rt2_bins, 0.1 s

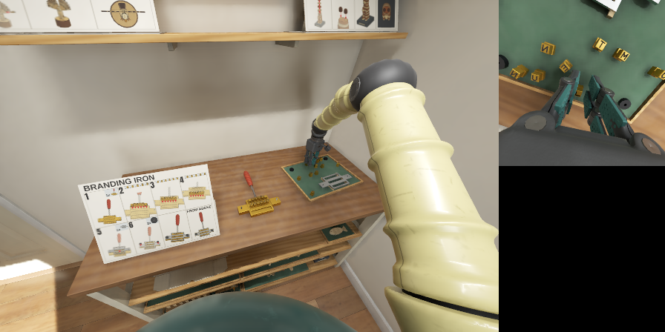R 940 -297 53, 0 0 -100, -54 84 0, 19. Base. Camera 135 6 664, 77 6 -64, 7 -100 0

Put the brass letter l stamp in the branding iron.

0 128 128 124 128 128 128 211 128 128 128
